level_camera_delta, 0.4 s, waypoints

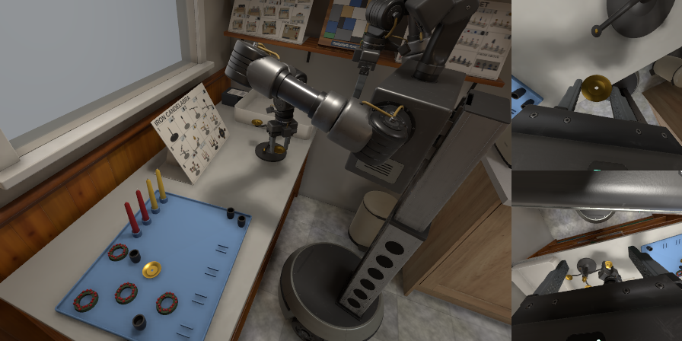R 353 304 803, 0 100 0, -38 0 -92, 110. L 142 603 872, 0 100 -2, 93 0 37, 52. Base. Camera 766, 5 64 77, 100 -8 0

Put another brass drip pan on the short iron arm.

R500500500 L550474611500500500490 B500500500
